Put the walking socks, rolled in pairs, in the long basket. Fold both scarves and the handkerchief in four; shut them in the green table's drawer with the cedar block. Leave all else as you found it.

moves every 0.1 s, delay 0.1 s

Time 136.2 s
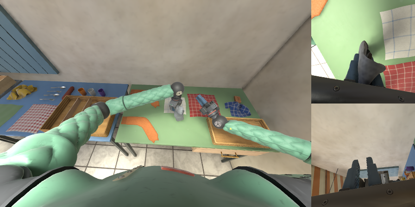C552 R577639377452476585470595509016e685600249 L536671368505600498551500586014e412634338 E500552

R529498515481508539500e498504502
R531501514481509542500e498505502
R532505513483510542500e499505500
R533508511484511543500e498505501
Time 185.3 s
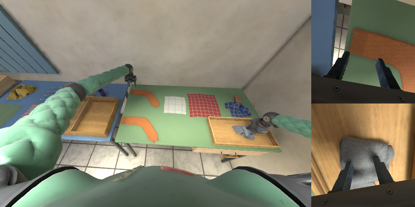C552 R693709338500600500501500400042e693571240 L437695459500600500600500495056e386604347 E500552

R497498499
hold
hold
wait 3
R499492499
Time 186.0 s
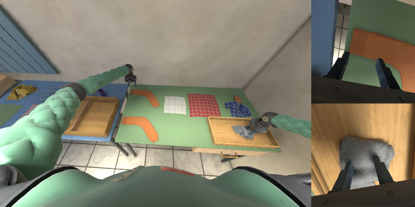C552 R692709338500600500501500400042e693571240 L437695459500600500600500495056e386604347 E500552

R498487499500501500500
R498482499
R496480499
R493481500
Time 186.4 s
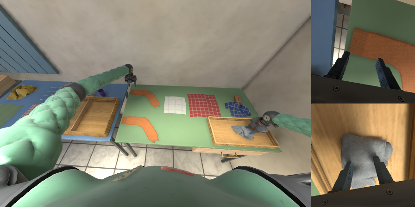C552 R692704338500600500500500400042e694565241 L437695459500600500600500495056e386604347 E500552

R487486501
R481488502
R475490503
R472493503
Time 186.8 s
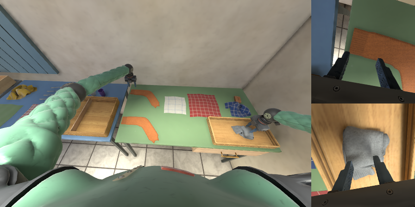C552 R686698339500600500500500400042e694562241 L437695459500600500600500495056e386604347 E500552

R472496503
R474499502
R475501501
R477504501
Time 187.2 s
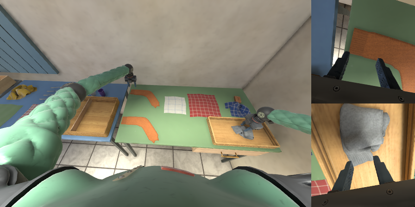C552 R674698341500600500500500400042e694566241 L437695459500600500600500495056e386604347 E500552

R480505501
R484505501
R488503500
R494501499
